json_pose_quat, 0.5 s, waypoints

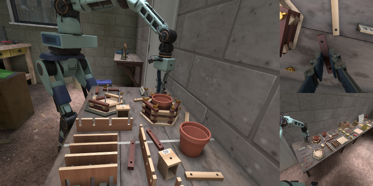R 663 82 64, 1 0 -100, -92 39 0, 16. Base. Camera 914 -596 334, -45 81 -38, 85 51 8
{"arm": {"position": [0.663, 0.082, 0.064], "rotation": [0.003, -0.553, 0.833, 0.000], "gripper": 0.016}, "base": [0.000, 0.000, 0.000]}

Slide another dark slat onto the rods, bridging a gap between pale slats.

{"arm": {"position": [0.617, 0.043, 0.144], "rotation": [0.001, -0.553, 0.833, 0.001], "gripper": 0.009}}
